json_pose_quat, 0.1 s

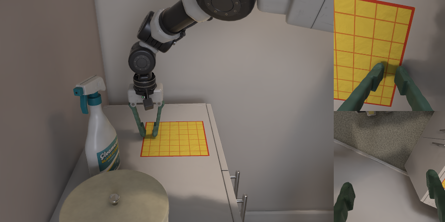R 431 51 1172, 0 0 -100, 0 100 0, 124. L 712 504 821, 7 -5 -100, 58 81 0, 20. Camera 40 877 1298, 74 -49 -47, -56 -82 -3
{"right": {"position": [0.431, 0.051, 1.172], "rotation": [0.001, 0.000, 1.000, 0.000], "gripper": 0.124}, "left": {"position": [0.712, 0.504, 0.821], "rotation": [0.041, 0.304, 0.952, -0.014], "gripper": 0.020}}

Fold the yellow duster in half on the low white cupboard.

{"left": {"position": [0.712, 0.504, 0.815], "rotation": [0.042, 0.304, 0.952, -0.014]}}
